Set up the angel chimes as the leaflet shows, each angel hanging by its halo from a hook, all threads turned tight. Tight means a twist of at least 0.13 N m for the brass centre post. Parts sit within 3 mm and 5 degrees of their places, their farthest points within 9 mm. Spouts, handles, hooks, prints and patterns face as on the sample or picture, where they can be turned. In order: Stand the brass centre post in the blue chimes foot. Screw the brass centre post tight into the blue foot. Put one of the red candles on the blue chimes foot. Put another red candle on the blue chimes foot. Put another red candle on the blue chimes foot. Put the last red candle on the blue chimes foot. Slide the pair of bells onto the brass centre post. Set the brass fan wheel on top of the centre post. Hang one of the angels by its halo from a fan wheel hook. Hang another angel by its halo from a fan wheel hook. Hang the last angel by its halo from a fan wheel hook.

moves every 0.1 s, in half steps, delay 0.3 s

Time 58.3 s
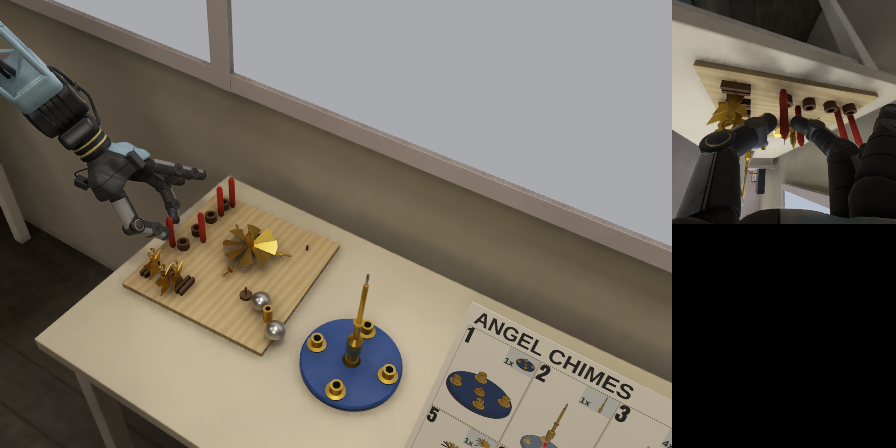C544 R437691444558581490524496597018t500478675i530623659m500519677r470620661e380540386

Rt500505500m500494500
Rt500505500m500494500
Rt500505500m500494500
Rt500503499i500499500m500495498
Rt500509496i500496503m500484493r500496503
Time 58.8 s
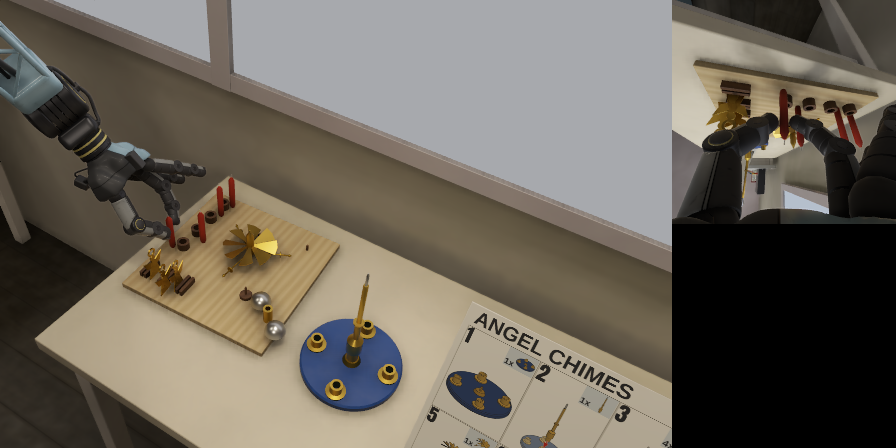C544 R437691444558581490523496597013t500481676i530625657m500517678r470625657e380540386

Rt500516492i500493506m500474486r500493506
Rt500518491i500492506m500472485r500493506
R500488500t500518491i500492506m500471485r500492506
R500466500t500518492i500492506r500492506
R506446497500502500500i500492505r500492506
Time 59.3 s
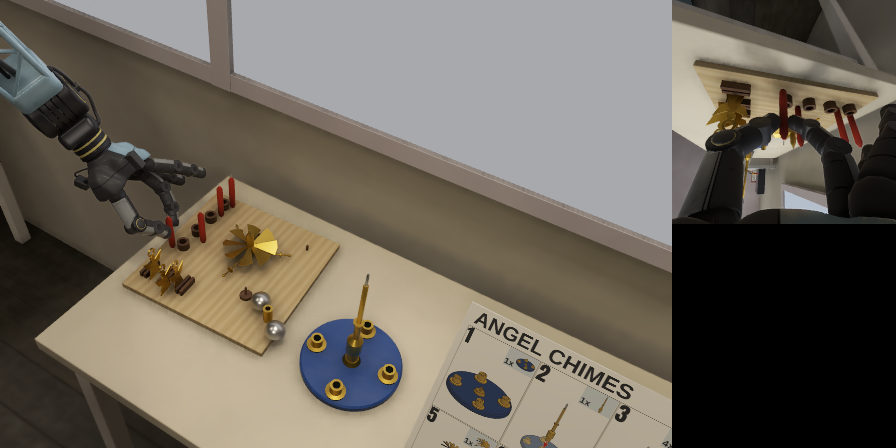C544 R437691444558581490523496597007t500484676i530621660m500514678r470621660e380540386

R516436490500506500500i500492505r500492505
R536438482500512500500i500492505r500492505
R560446470499522499500i500492505r500492504e547458488
R581458461497530500500i500492505r500492504
R597472457499534501500i500491504r500493504
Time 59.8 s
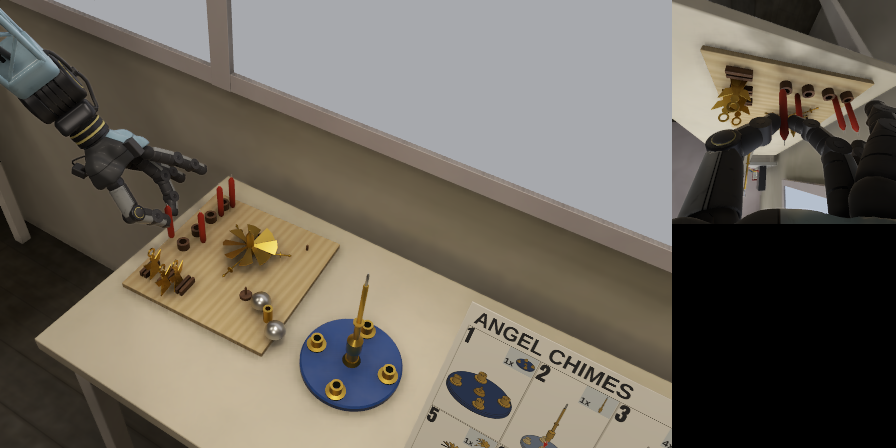C544 R438682444558581489525495597006t500484675i530608669m500513678r470609669e381533384

R603484454500536500500r500493503
R606492454500536500500
R606496454500538500500
R608500454500538500500
R607502453499536499500
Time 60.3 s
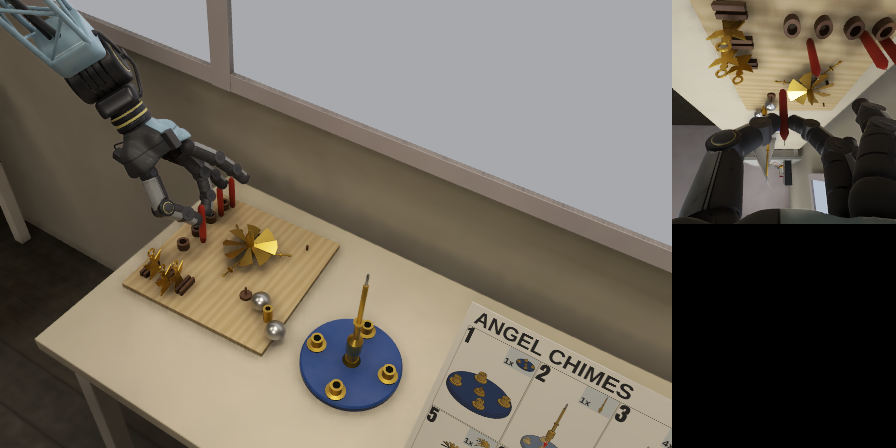C544 R457673434553581475547496588006t500484675i530596676m500513678r470598675e395526382

R607504455499536499500
R607502455500536500500
R608502454500538500500e593524493
R607502453500536500500
R607504453500536500500
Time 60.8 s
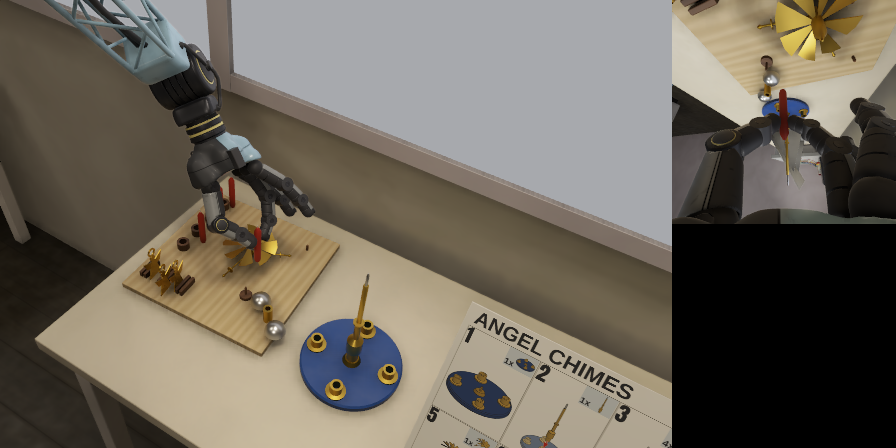C544 R483673422543581459572496569006t500484675i530595676m500513678r470595676e414530384

R606502454500536500500
R606504451500538500500
R606504451500538500500
R604506450500538500500
R597506451501538499500
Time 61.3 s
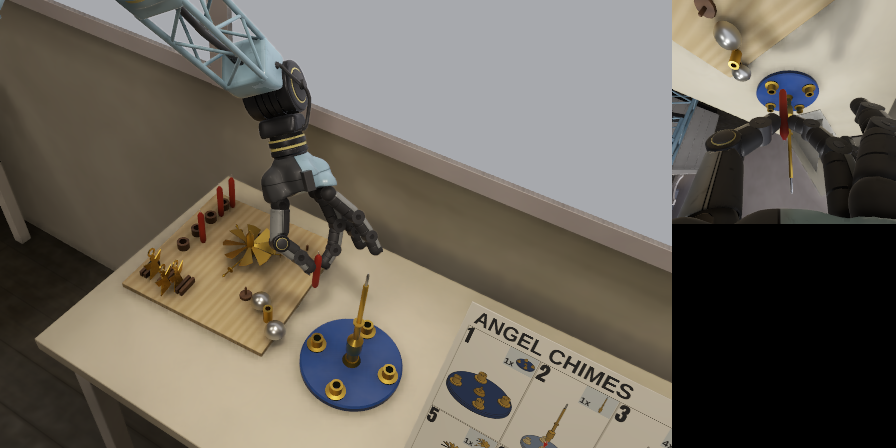C544 R510673410528581448591496542006t500484675i530595676m500513678r470595676e437537382

R589508448501538499500
R575510448500540500500
R559514446500540500500
R539518451500540500500
R522516459500540500500
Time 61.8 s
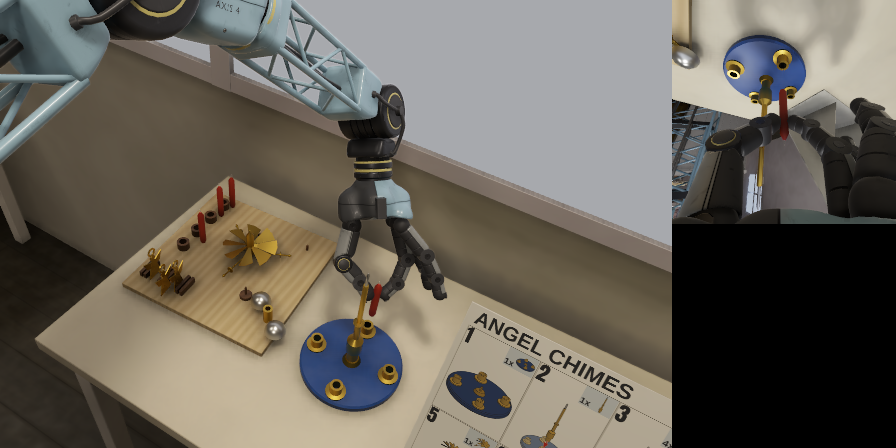C544 R534675398509581442599496510006t500484675i530595676m500513678r470595676e459548376

R509514466500540500500
R502512468501542499500
R495512469501542499500
R491510470501540501500
R491508476501532501500
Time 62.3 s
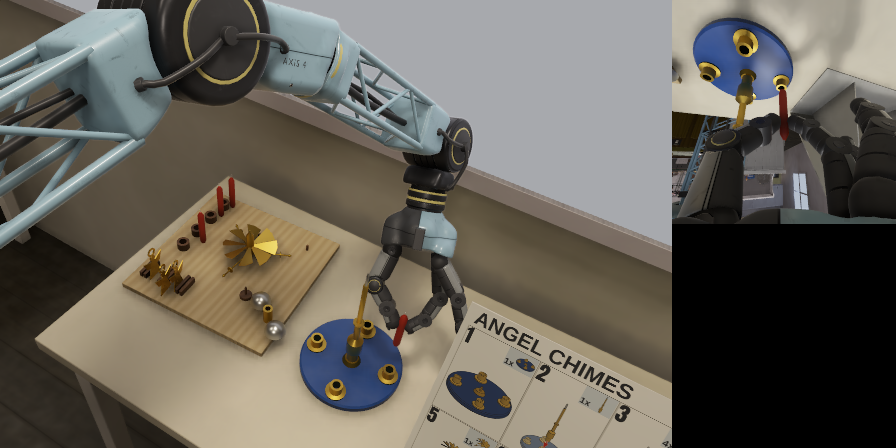C544 R543679387488581442597496475006t500484675i530595676m500513678r470595676e473557370

hold
hold
hold
hold
R500510497497500500500
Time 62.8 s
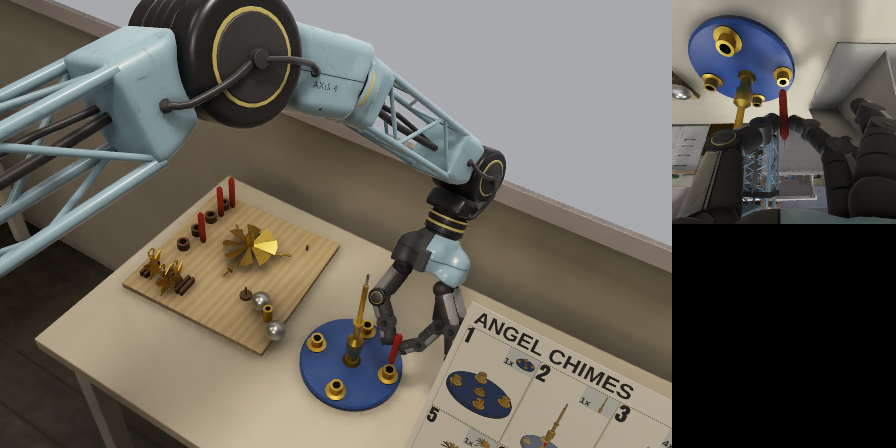C544 R541681381473581448586496448006t500484675i530595676m500513678r470595676e480558365

R500520497496500499500
R499526499
R500520500
R500516500
R500516500
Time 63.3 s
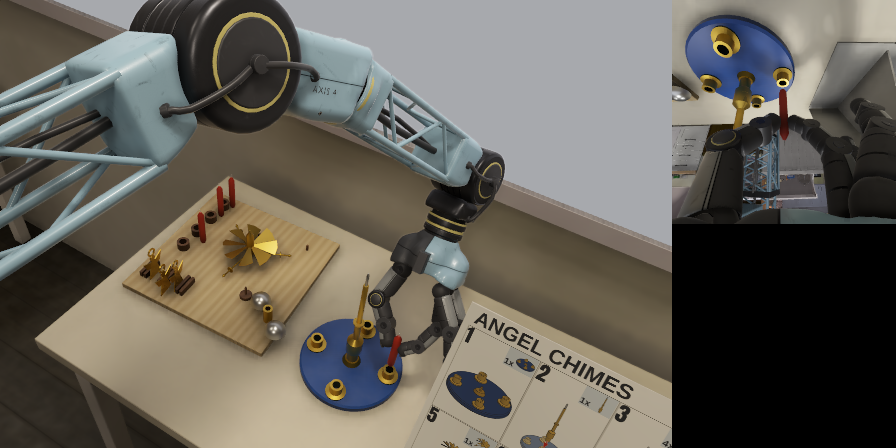C544 R541683380473580447586495448006t500484675i530595676m500513678r470595676e480560365

hold
hold
hold
R500512500
R500522500
